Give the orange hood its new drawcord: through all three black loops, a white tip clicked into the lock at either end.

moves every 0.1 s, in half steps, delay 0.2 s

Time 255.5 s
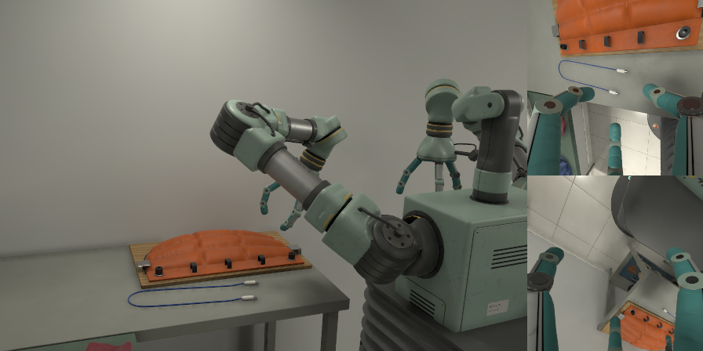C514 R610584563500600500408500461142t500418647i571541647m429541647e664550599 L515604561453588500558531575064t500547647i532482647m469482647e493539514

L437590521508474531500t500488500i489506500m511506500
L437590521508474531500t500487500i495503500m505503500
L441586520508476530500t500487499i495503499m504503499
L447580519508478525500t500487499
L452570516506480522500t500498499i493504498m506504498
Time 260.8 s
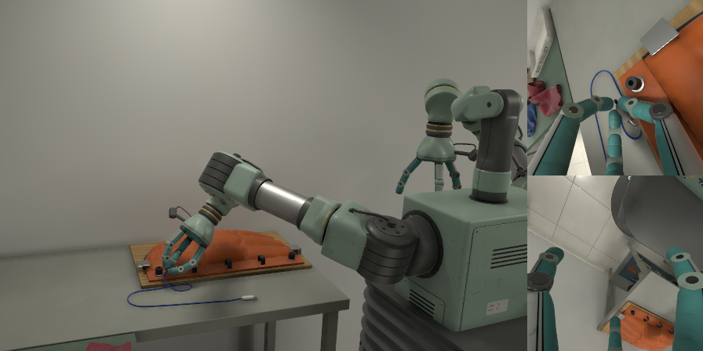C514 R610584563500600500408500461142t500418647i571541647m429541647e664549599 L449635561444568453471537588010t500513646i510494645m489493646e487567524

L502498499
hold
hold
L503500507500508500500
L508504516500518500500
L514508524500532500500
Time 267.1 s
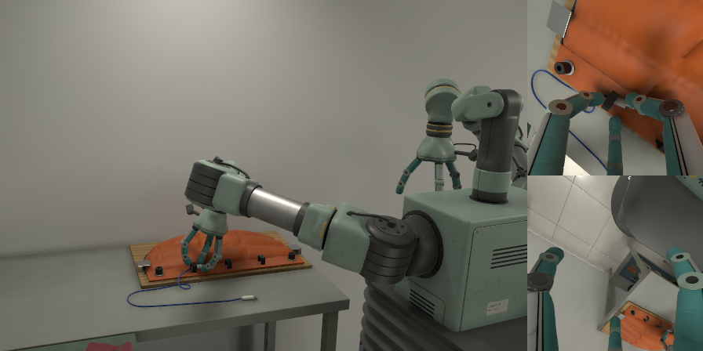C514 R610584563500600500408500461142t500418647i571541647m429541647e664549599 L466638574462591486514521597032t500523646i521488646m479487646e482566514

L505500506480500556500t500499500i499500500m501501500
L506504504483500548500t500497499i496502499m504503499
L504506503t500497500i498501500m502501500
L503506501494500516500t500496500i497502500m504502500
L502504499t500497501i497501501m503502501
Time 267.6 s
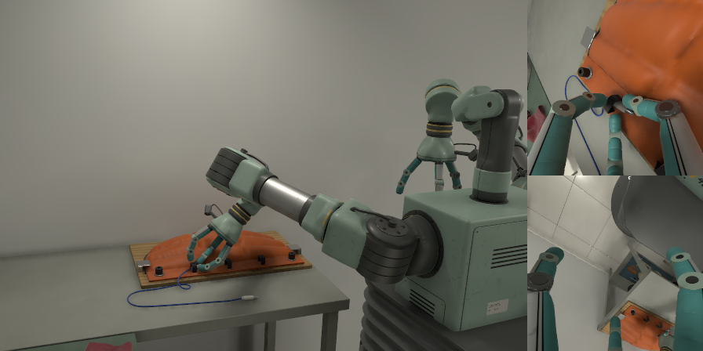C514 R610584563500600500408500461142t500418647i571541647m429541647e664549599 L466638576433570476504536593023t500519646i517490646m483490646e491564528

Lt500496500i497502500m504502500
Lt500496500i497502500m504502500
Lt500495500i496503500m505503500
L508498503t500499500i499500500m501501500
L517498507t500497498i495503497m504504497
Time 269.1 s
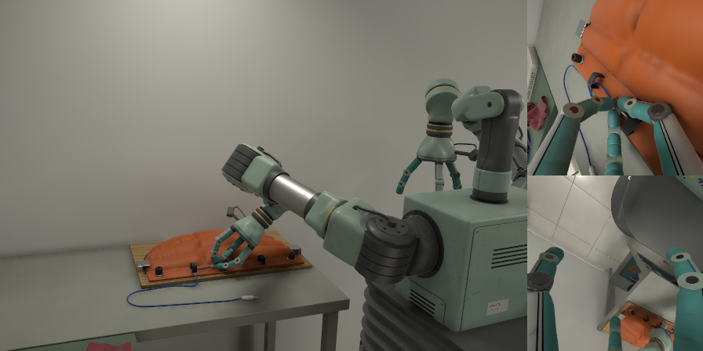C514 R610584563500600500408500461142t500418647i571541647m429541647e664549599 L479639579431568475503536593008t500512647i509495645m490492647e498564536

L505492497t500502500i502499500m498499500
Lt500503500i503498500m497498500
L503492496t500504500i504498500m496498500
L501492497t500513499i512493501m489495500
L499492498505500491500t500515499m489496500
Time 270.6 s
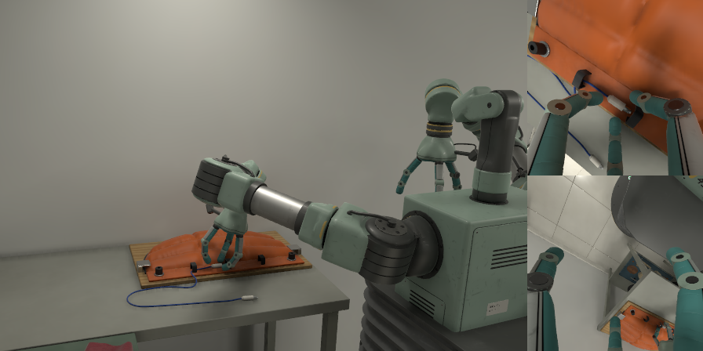C514 R610584563500600500408500461142t500418647i571541647m429541647e664550599 L479638578476597491517513598041t500530647i524486647m476486647e481568514

hold
hold
hold
hold
L502498499503500492500
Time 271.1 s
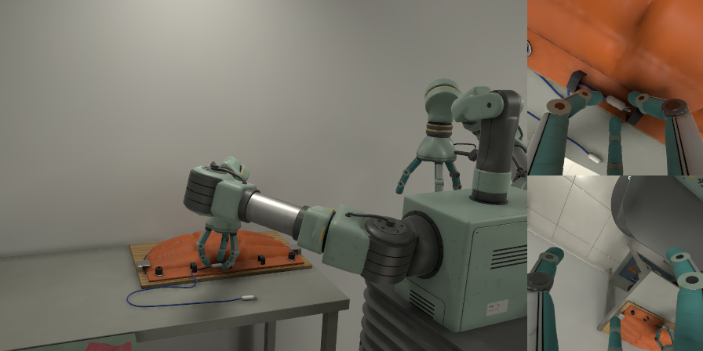C514 R610584563500600500408500461142t500418647i571541647m429541647e664550599 L478638578487599496518507598040t500528647i524486647m476486647e479570511

L502500499506500484500
L510500502508500479500
L519502507508500479500
L532500511506500484500
L539498512
L544498514
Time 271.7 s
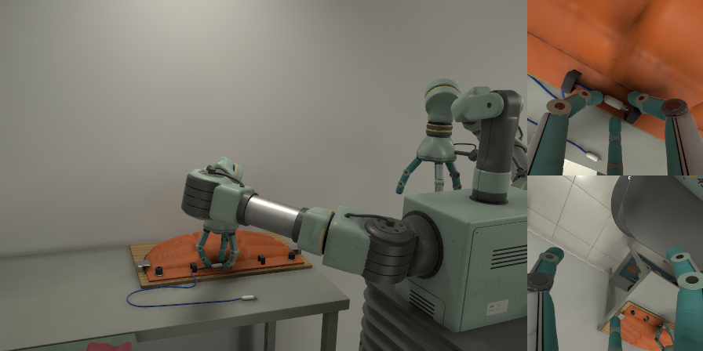C514 R610584563500600500408500461142t500418647i571541647m429541647e664549599 L480638579497600499518501598040t500528647i524486647m476486647e478573509

L544498514
L539498512
L531498509
hold
L510496502499500503500
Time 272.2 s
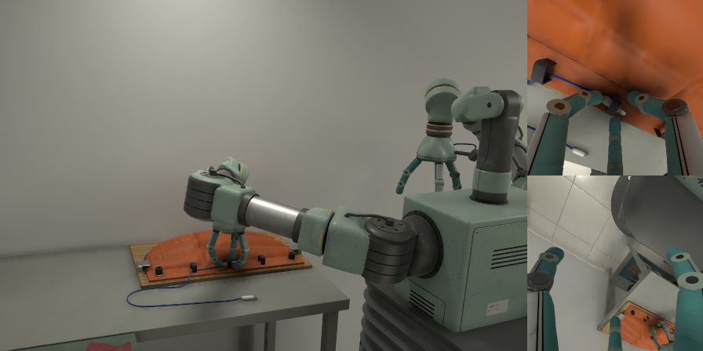C514 R610584563500600500408500461142t500418647i571541647m429541647e664549599 L487639582500600500518500598040t500528647i524486647m476486647e479573512

L502494499496500511500
L499494498494500516500
L499494498494500516500
hold
hold
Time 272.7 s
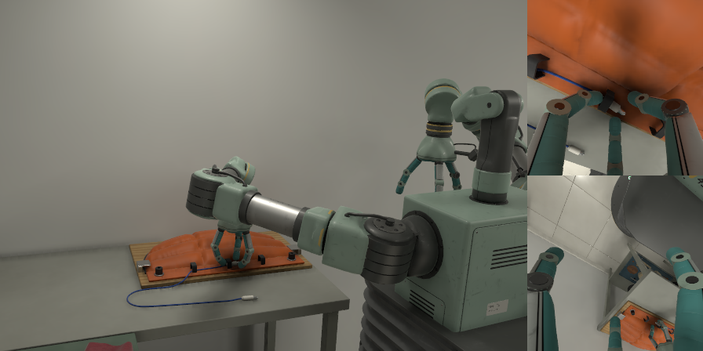C514 R610584563500600500408500461142t500418647i571541647m429541647e664549599 L489638582495600498518503598040t500528647i524486647m476486647e480572514

hold
hold
L504496498496500511500
L504494498493500523500
L506494499488500539500
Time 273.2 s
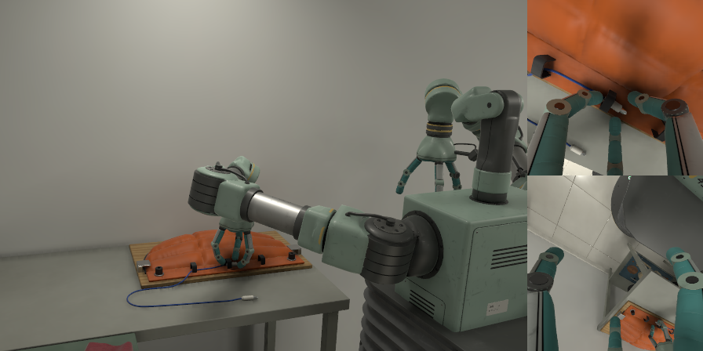C514 R610584563500600500408500461142t500418647i571541647m429541647e664549599 L488638582491600497518505598040t500528647i524486647m476486647e481571515

L508494498484502550500t500495500i496502500m504502500
L511494499481506558500
L511496499480508560500t500495500i496502500m504503500
L510498497481510562500t500495500i496502500m504503500
L510500497481512562500t500497499i497502499m503502499
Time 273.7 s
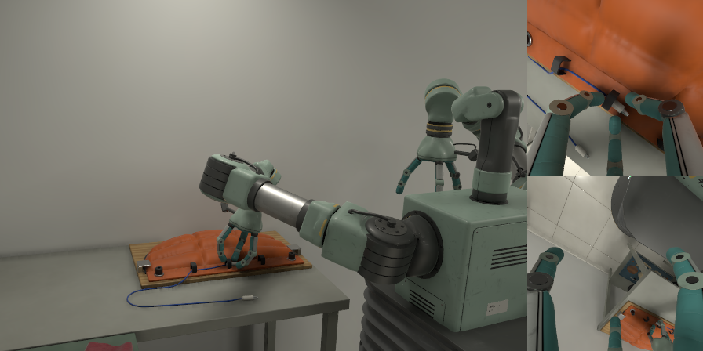C514 R610584563500600500408500461142t500418647i571541647m429541647e664549599 L489638582461591487516520597032t500524647i521488647m480488647e488565525

L509502496483512557500t500495498i494503498m506503498
L509502496485510547500t500495500i496502500m504502500
L506504495491508531500t500497501
L503504496t500497501i498501501m502501501
L501504497499502507500t500496500i497502500m504502500
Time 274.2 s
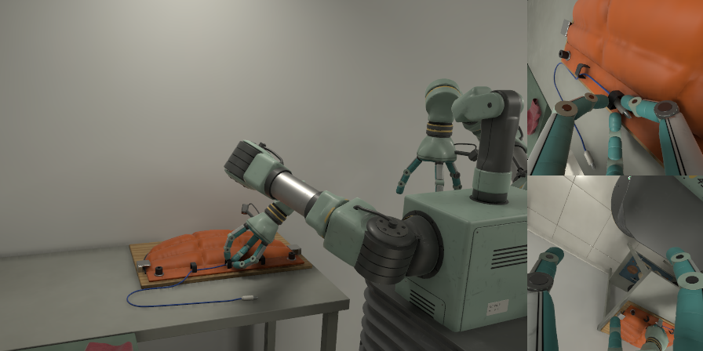C514 R610584563500600500408500461142t500418647i571541647m429541647e664549599 L489638581431570482513536592019t500517646i516491646m485491646e501562537

Lt500495500i496502500m504502500
L501502497t500495500i498501500m504502500
L504502498t500499500i499500500m500501500
L509502500t500497498i495503497m504503497
L519502502i493504496m505504496
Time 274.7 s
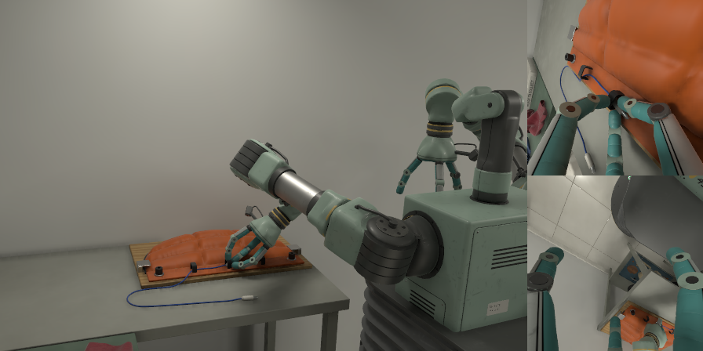C514 R611584563500600500408500461142t500418647i571541647m429541647e664549599 L489638581428568483512537592013t500512647i515491647m488492647e502562539

L533500509499496498500m505504497
L550500516499490498500i493504497m503503499
L560500522499486498500m502502499
L561500526502484499500t500497498m503503498
L551498522502486499500
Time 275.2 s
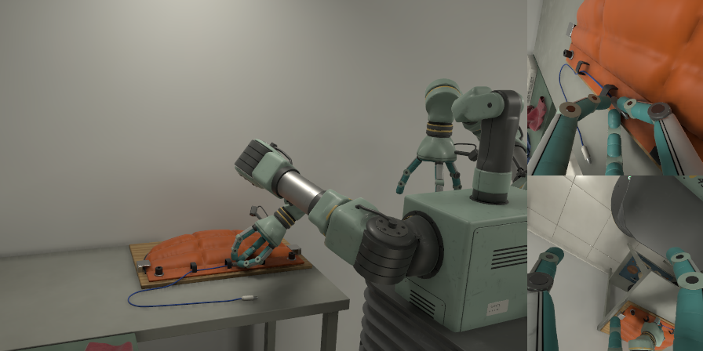C514 R610584563500600500408500461142t500418647i571541647m429541647e664550599 L495639583429568480509537592007t500512646i510494645m491492645e506563543

L536498516502490499500t500497499
L521498508t500498500i501500501m500503500
Lt500498500
Lt500502500i504498501m496501501
L508496498t500510500i510494501m489497501
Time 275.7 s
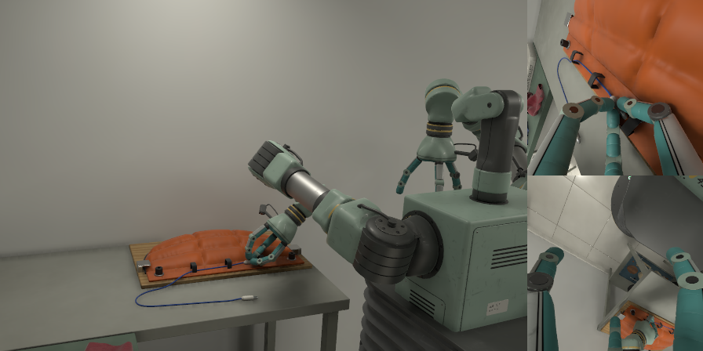C514 R610584563500600500408500461142t500418647i571541647m429541647e664549599 L501639586431568475502536593007t500512646i510495645m492492645e512564547

L506494499t500515500i514492501m484494501
L504492498t500515500i512493501m485494501
Lt500513501m491496501
L499494498499500498500t500511502
L496496497502500490500
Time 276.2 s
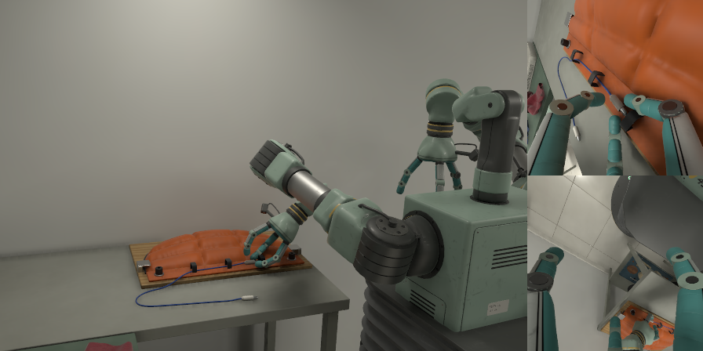C514 R611584563500600500408500461142t500418647i571541647m429541647e664549599 L503638587431568476503536593036t500525645i523487646m477487646e513563547

L496496497508500479500t500508501m497499500e461506474
L493496495512500465500t500507501m499500500
L491496495517500452500t500504501i499500500m502501500
L488496494520500444500t500497500i495503498m507503498
L488496494522502440500t500495500i494503498m507503498
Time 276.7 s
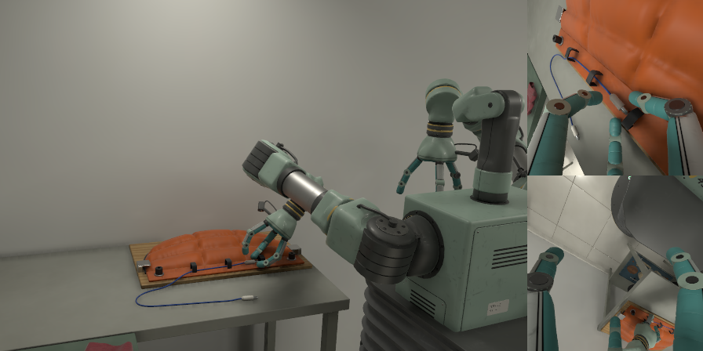C514 R611584563500600500408500461142t500418647i571541647m429541647e664550599 L502637586442578479507531595042t500530646i524486646m475486647e505563542

L490496494522502440500
L490494494522500443500t500500501i503498501m496498501
L493494495519500451500i505497502
L494496496514500460500
L496496497510500475500
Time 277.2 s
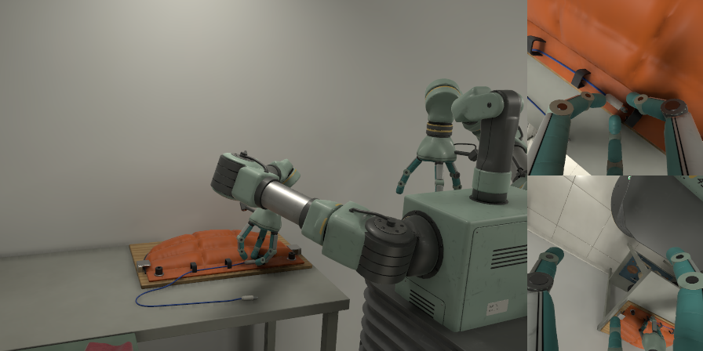C514 R610584563500600500408500461142t500418647i571541647m429541647e664550599 L501638586476597491516513598036t500527646i522487646m478487646e489568527

hold
hold
hold
hold
L499498498503500492500
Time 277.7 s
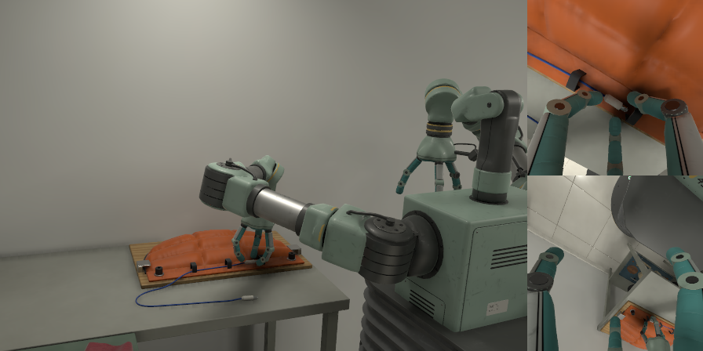C514 R610584563500600500408500461142t500418647i571541647m429541647e664549599 L501638586486599495517507598039t500528647i524486647m476486646e486571523

L497500499504500485500
L500502500508500479500
L505502502508500479500
L518500505507500483500
L528498509
L536498510
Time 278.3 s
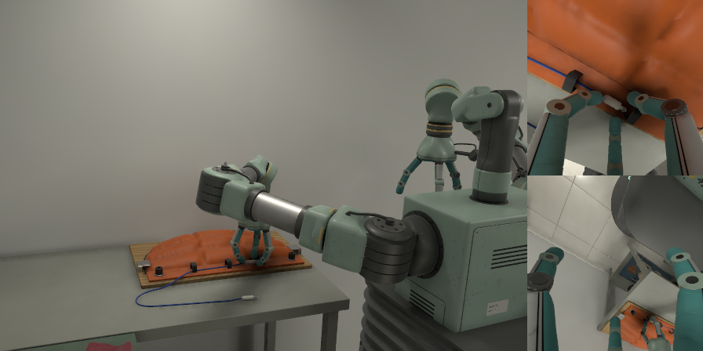C514 R610584563500600500408500461142t500418647i571541647m429541647e664549599 L501638586497600499518502598040t500528647i524486647m476486646e483574520

L539498512
L539498512
L539498512
L533496509
L525496506
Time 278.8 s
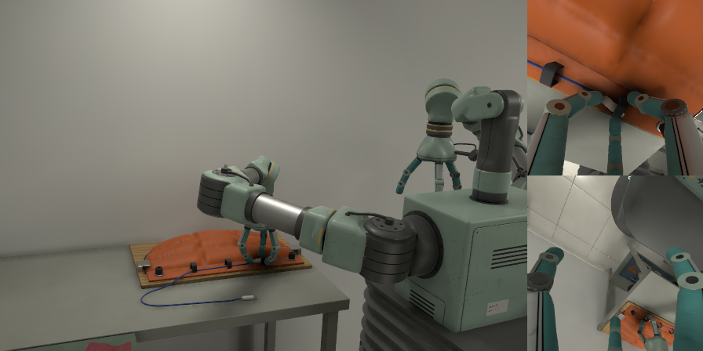C514 R610584563500600500408500461142t500418647i571541647m429541647e664549599 L508639589500600500518500598040t500528647i524486647m476486646e485574523

L517496503
hold
L502496499497500508500
L498496496494500516500
L496494497493500517500
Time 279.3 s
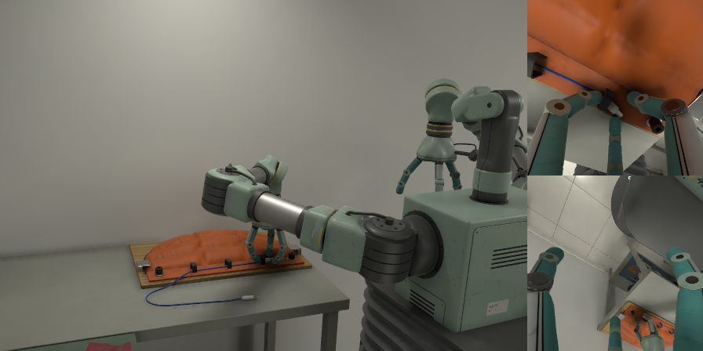C514 R610584563500600500408500461142t500418647i571541647m429541647e664549599 L512638590500600500518500598040t500528647i525486647m476486646e486574525

hold
L499496498498500505500
hold
hold
hold
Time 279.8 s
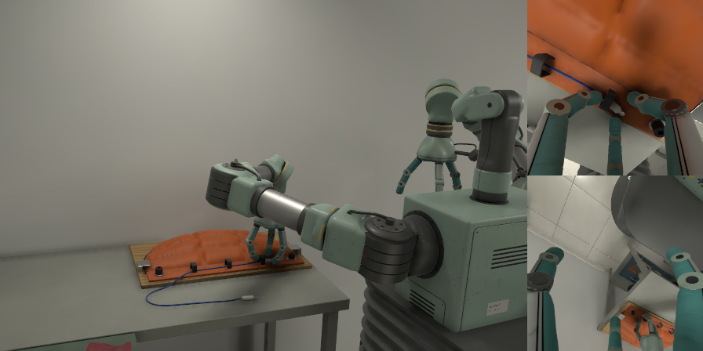C514 R610584563500600500408500461142t500418647i571541647m429541647e664549599 L511638590492600497518505598040t500528647i525486647m476486646e488572527

L504496498496500511500
L504496498492500521500
L508494498487502537500
L509494500484502550500t500496500i496502500m503502500
L510496497481506558500t500495500i495503500
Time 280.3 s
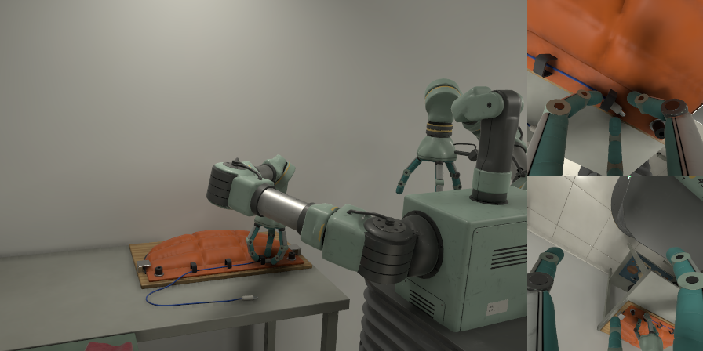C514 R610584563500600500408500461142t500418647i571541647m429541647e664549599 L511638590486599495518508598040t500528647i525486647m476486646e491570530

L512496497481508562500t500495500m504502500
L511498495482510564500t500495500i499500500m504502501
L512498492483512561500t500497500e594484570
L510500493485512556500t500498499i496503498m502501499
L508504494487510546500t500496498i492505497m505503497
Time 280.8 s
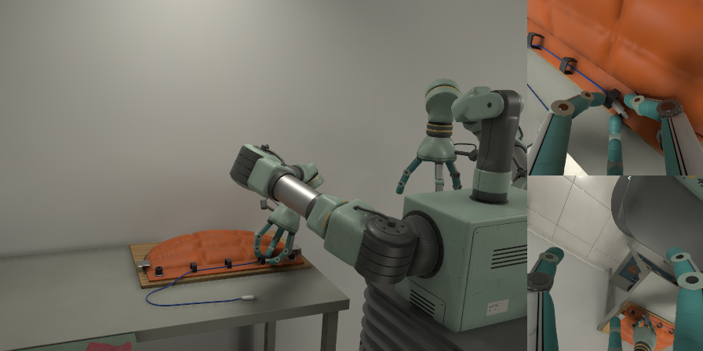C514 R610584563500600500408500461142t500418647i571541647m429541647e664549599 L512638589450585485515526595030t500521647i521488647m480488647e507563543

L505506496491508531500t500495500i496503500m505503500
L503506496t500497501i498501501m502502501
L500504496t500498501i499501501m502501501
L500504496499500503500t500496500i497502500m504502500
Lt500495500i496502500m504502500
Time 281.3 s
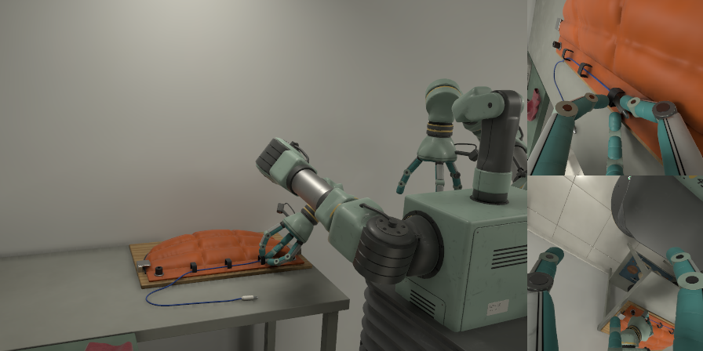C514 R611584563500600500408500461142t500418647i571541647m429541647e664549599 L512638588429569483513536592019t500516646i516491646m485491647e517563550

L504500498t500501500i500499500m504502500
L515500499500496500500t500499499i499501499m501501499
L528500502500492500500t500496498i494503497m504503497
L538500506500486500500t500495498i493504497m504504497
L542500509499482498500
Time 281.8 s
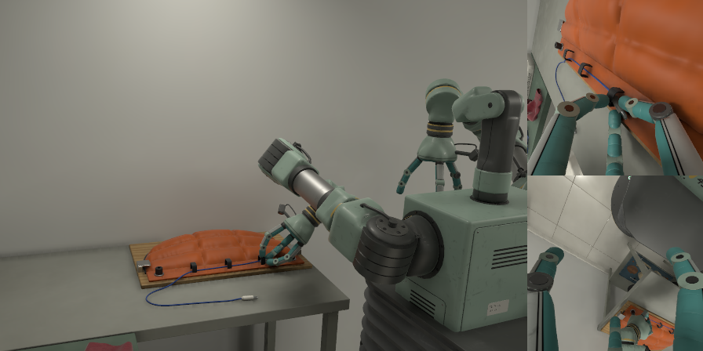C514 R611584563500600500408500461142t500418647i571541647m429541647e664549599 L513639588429568482512537592015t500514646i516491647m488492647e519563551

L532500507499484498500m504503498
L520498504t500498500i499500500m502502499
L509496500t500499500i502499501m500501500
L504496498502498499500t500501500i504498501m498500500
L501494497t500503500i505497501m497500500
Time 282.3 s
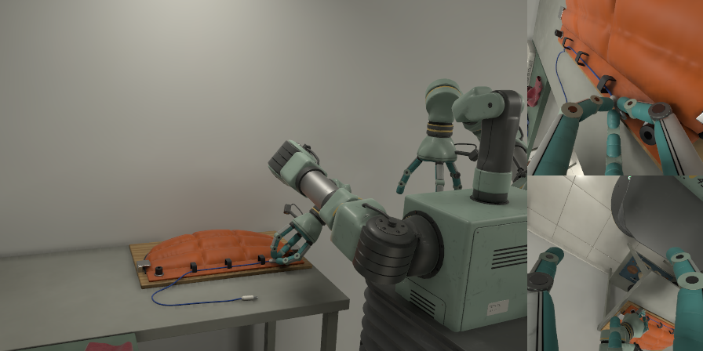C514 R611584563500600500408500461142t500418647i571541647m429541647e664549599 L519639590431568475503537593008t500512646i510494644m491492646e524564554

L501492497t500504500i505497501m496499500
L499490498t500505500i505497500m495499500
L499486498t500507500i505497500m493497500
L499474498501500497500t500506501i504498501m494498501
L498462496504500489500t500505500
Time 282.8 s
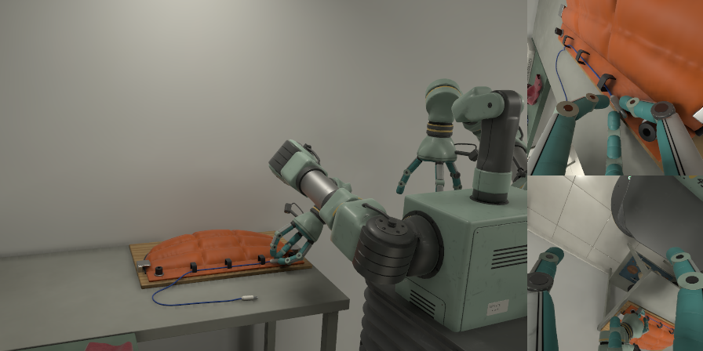C514 R611584563500600500408500461142t500418647i571541647m429541647e664549599 L519638590431568475503536593019t500517646i516491645m486490646e524564554

L493452495509500473500
L488448493515500457500t500501500
L483448493521500446500m499500500
L482454491522500443500
L485460492518500449500
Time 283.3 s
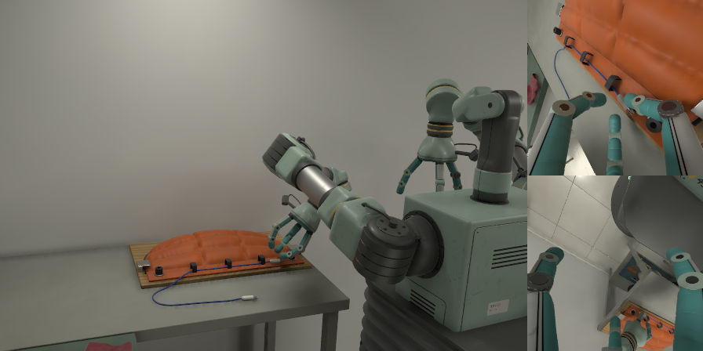C514 R611584563500600500408500461142t500418647i571541647m429541647e664549599 L519631590442578479508531595029t500523646i520489646m481489647e514558546

L488470494514500460500
L494480496510500475500
hold
L501494497
hold
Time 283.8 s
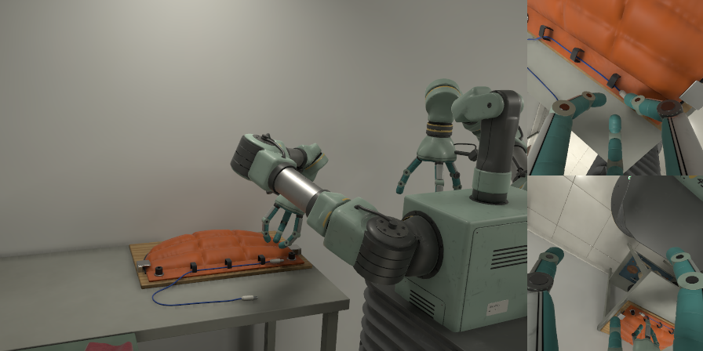C514 R610584563500600500408500461142t500418647i571541647m429541647e664550599 L517626589467594488515518597030t500523647i520489647m480489647e500558536

hold
Lt500501500i501499500m499500500
Lt500509503i508495503m492496503
Lt500528506i524486506m476486506
Lt500544503i540477503m460477503
Lt500545498i542475497m457475497
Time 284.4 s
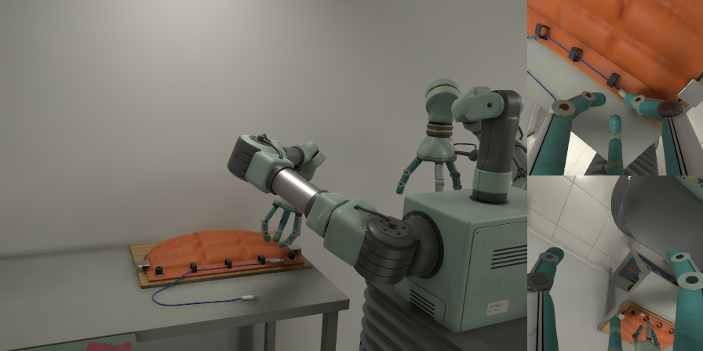C514 R610584563500600500408500461142t500418647i571541647m429541647e664549599 L517625589468594489515517597039t500528648i524486648m476487648e500558536

Lt500534494i530482494
Li516491495
hold
hold
Lt500499500
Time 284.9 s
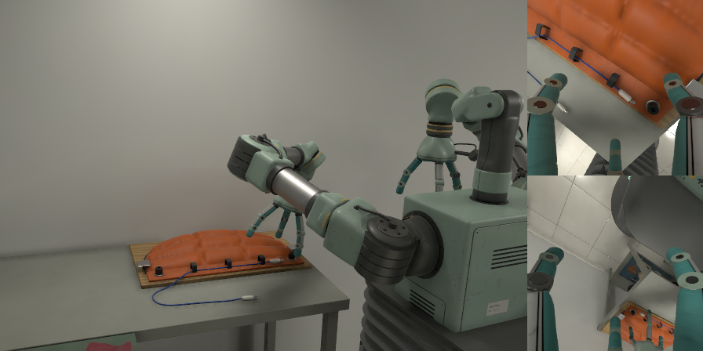C514 R610584563500600500408500461142t500418647i571541647m429541647e664549599 L517625589467594489515517597142t500582647i570460647m430460647e500558536

L501498497499504498500t500488501i494503500m506503500
L498498496502510495500t500486500i490506500m510505500
L497498495502518490500i490505500m509505500
L497496493506528484500t500493499i491505499m508505499e467518474
L496496491506534480500t500495499i491505499m508505499
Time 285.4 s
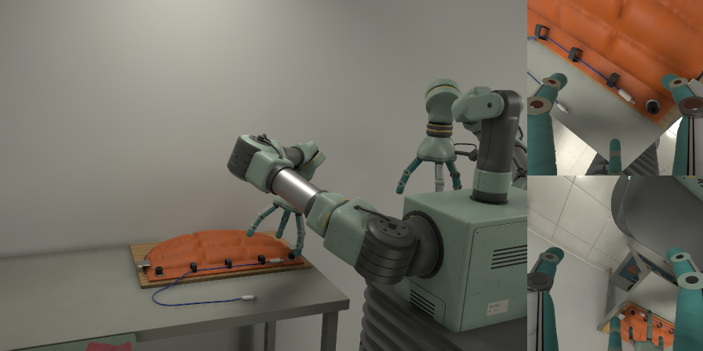C514 R610584563500600500408500461142t500418647i571541647m429541647e664549599 L517625589468594490518516597128t500570647i563464647m437464647e499559535

L494496492508540479500t500495500i491506499m509505499
L493496490507540477500t500495500i490506500m510506500
L494496492507542477500t500494500i489507500m511506500
L494496492508542476500t500492500i489506500m511506500
L494496492508542476500t500492500i489506498m510506499
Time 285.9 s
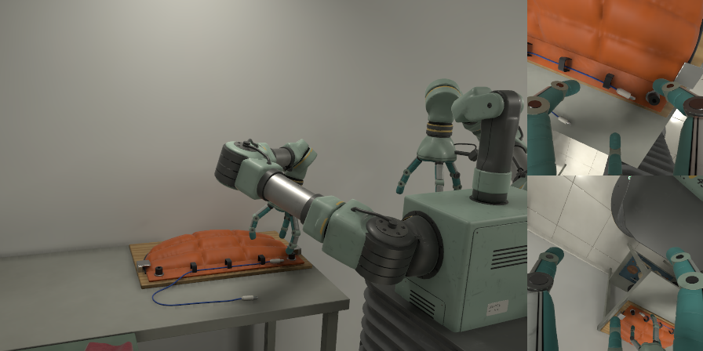C514 R610584563500600500408500461142t500418647i571541647m429541647e664550599 L516625588480598500542509590102t500562646i549472646m450471646e491562527

L492496493509542478500t500492500i489506494m510506495
L492498493508542479500t500492500i490506491m510506491
L494498492508542479500t500492500i489507488m512507487
L494498492507540477500t500488495i490506492m510506491
L494498492508540476500t500488492i491505495m510506495
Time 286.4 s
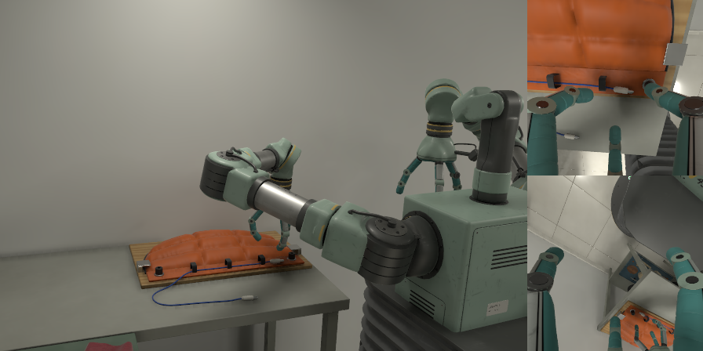C514 R610584563500600500408500461142t500418647i571541647m429541647e664550599 L515625587496600508566496575067t500550646i532482639m467481640e484566519

L494500492508540476500t500489489i492505498m509505498
L494502492508542476500t500488490i495503499m505503499
L493502495508542479500t500490494i495502500m505503500
L493506495508542479500t500492497i497501500
L493510495508542479500t500495499
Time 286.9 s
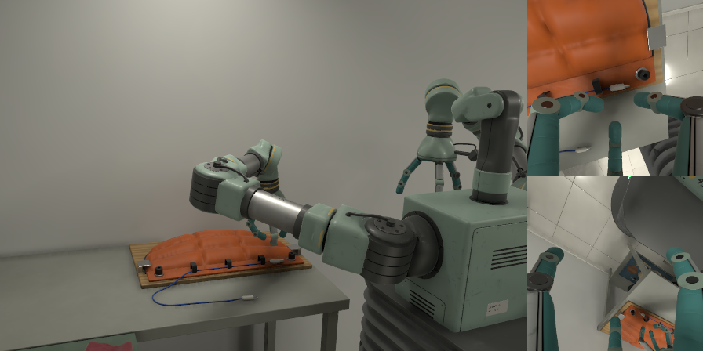C514 R610584563500600500408500461142t500418647i571541647m429541647e664550599 L514626586515598512582481554036t500531634i520489632m480488633e480571513

L495518494507540477500t500495500i499501500
L495530494508536479500t500495500
L495536494507530481500t500497499i498501499m502501498
L497536495505524487500t500498500i499500500m500500499
L500526496503516492500t500499500i498501499m502501499
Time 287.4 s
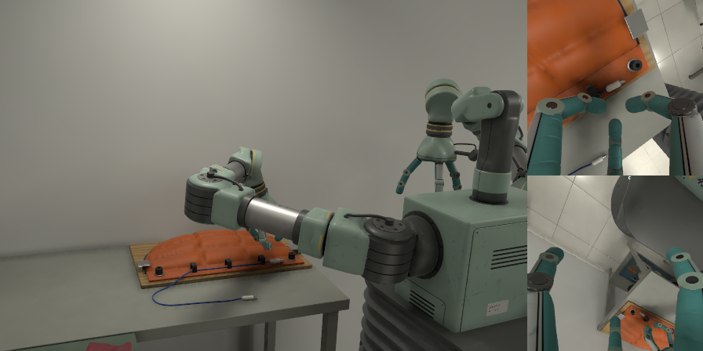C514 R610584563500600500408500461142t500418647i571541647m429541647e664550599 L513629585532594510590467529026t500522633i518490632m483490633e478576510

L501514497t500499501i501500501m499500501
hold
hold
hold
L516510510
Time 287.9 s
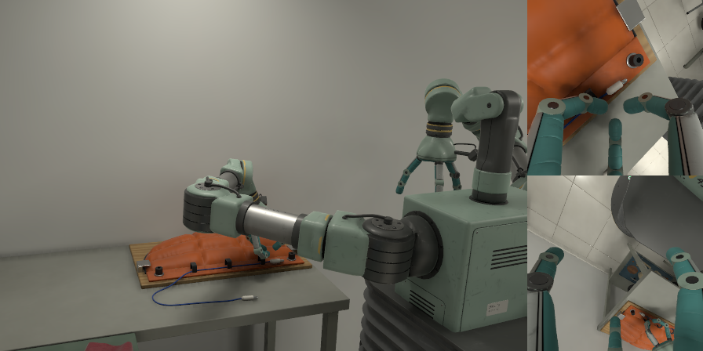C514 R610584563500600500408500461142t500418647i571541647m429541647e664550599 L513634585537592508590462520024t500520633i517490633m483491633e478579510

L530524521
L539534526500502500500
L535536523
L523532516
L512528507
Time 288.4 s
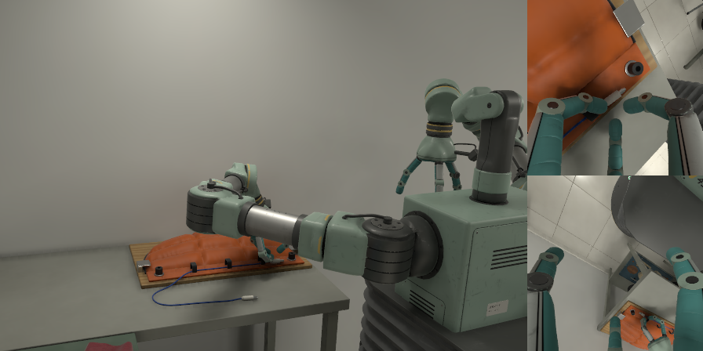C514 R610584563500600500408500461142t500418647i571541647m429541647e664550599 L517638588537592508590462520024t500520633i517490633m483491633e480581514

hold
L504510498
hold
Lt500496500i496502500m504502500
Lt500495500
